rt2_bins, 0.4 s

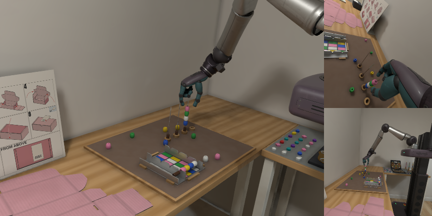R 614 -42 147, -3 4 -100, 66 76 0, 20, tips 15 22 124, 15 72 125, 6 43 74, -10 40 66, -22 40 59. Base. Camera -160 971 593, 63 -69 -35, -71 -69 9

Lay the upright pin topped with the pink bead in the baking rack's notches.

0 123 128 131 95 88 156 201 128 128 128 128 128 128 128 128 128 128 128 128 129 127 128 128 128 128
